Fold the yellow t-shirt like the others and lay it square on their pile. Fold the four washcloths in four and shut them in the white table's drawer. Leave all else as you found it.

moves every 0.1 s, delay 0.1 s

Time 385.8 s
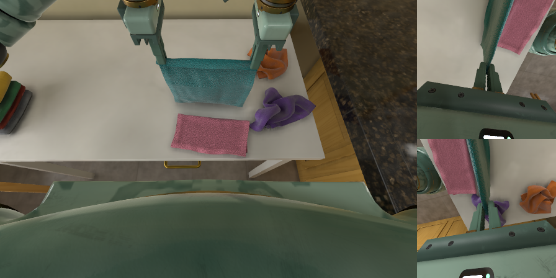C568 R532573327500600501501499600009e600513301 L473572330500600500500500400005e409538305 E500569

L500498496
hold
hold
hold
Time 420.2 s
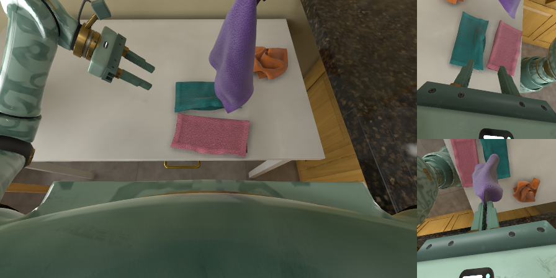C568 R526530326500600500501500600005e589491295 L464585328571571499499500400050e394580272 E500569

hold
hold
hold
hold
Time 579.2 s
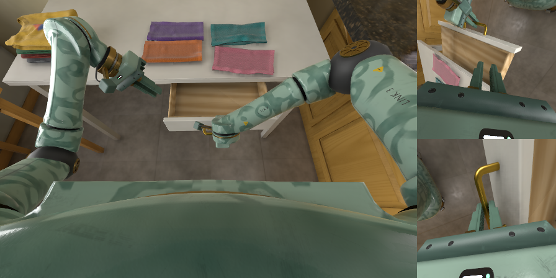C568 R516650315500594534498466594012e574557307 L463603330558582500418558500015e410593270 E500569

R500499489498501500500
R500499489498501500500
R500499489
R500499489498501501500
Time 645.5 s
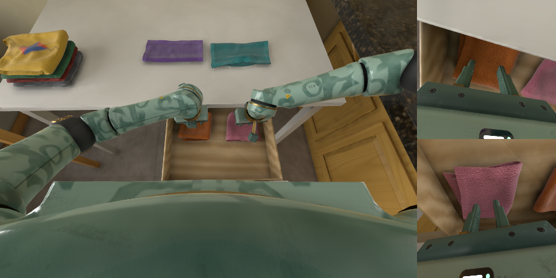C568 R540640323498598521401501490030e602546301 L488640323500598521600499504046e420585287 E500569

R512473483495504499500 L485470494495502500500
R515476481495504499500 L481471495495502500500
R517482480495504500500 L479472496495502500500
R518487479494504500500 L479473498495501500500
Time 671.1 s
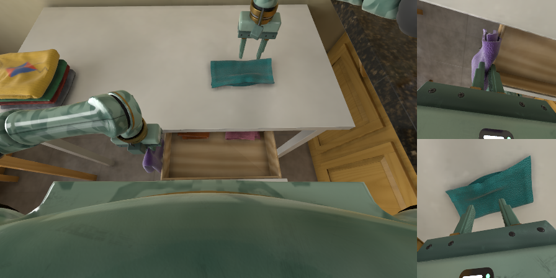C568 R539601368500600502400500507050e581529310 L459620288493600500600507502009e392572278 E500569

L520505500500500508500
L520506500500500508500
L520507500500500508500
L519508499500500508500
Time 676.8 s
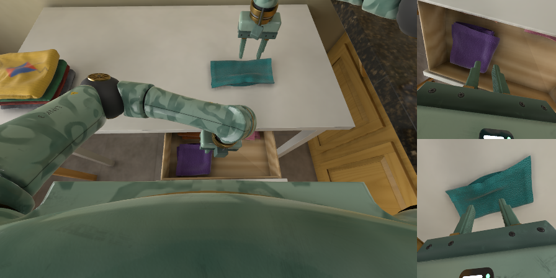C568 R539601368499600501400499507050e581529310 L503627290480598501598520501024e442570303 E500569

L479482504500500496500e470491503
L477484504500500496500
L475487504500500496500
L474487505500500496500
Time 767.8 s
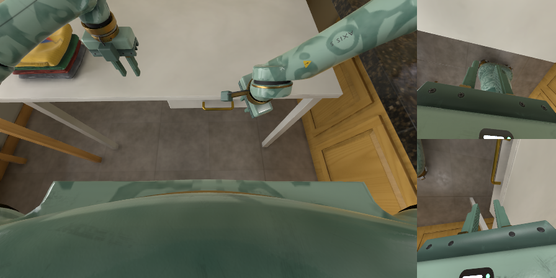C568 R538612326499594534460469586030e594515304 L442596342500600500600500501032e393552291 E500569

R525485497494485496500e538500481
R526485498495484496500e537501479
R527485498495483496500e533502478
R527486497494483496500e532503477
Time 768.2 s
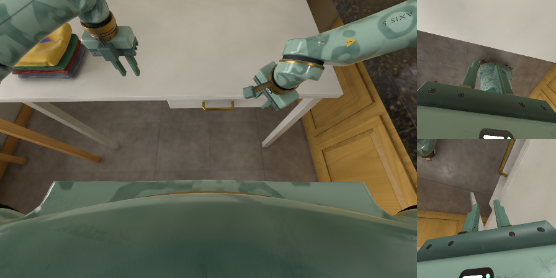C568 R549605325498597526439478576030e610514294 L442595342500600500600500501032e392552291 E500569

R527487498494484496500e528505478
R528488497495484496500e525507478
R528489498495483496500e523505478
R529489498495484496500e520504479
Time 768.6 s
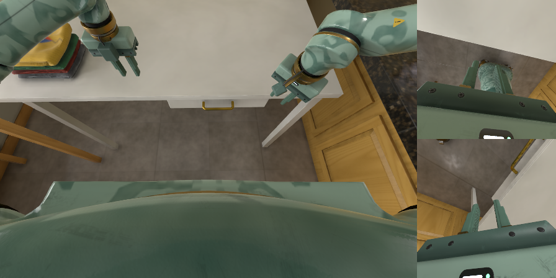C568 R561600324498599517421488560030e621517284 L442596342500600500600500501032e393552290 E500569

R528490498495485496500e517505481
R522493498496488497500
R515494499497491498500
R508497499
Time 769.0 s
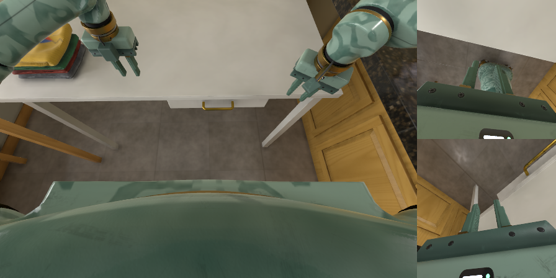C568 R570597323499599511411494546030e627518278 L442595342500600500600500501032e392552291 E500569

hold
hold
hold
hold
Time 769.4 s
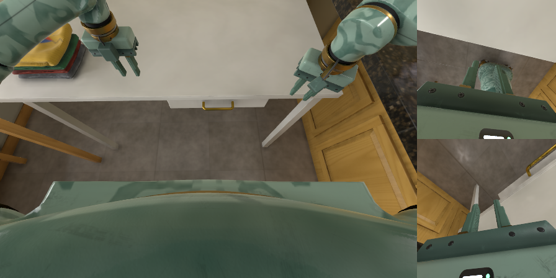C568 R571597323499599510411495545030e627518278 L442595342500600500600500501032e393552291 E500569

hold
hold
hold
hold
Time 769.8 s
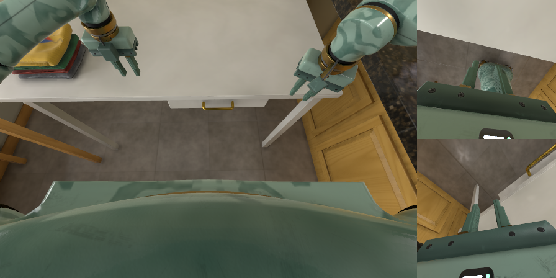C568 R571597323499599511411495545030e627518278 L442595342500600500600500501032e393552291 E500569

hold
hold
hold
hold
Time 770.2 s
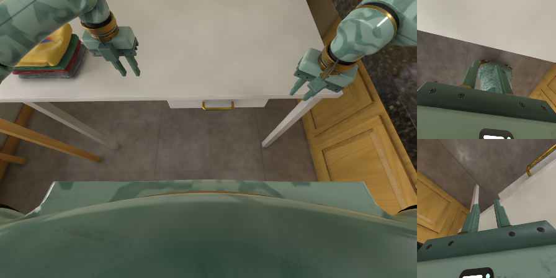C568 R571597323499599511411495545030e627518278 L442595342500600500600500501032e393552291 E500569

done
